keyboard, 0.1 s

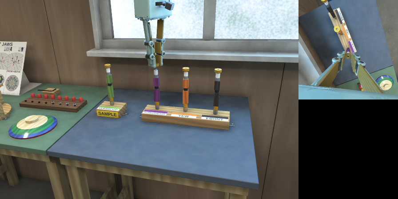R 11 267 977, 0 100 0, -74 0 -68, 25. Base. Camera 515, -2 41 91, 100 5 0

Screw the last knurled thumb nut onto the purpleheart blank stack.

> a1 f2 w1 x6
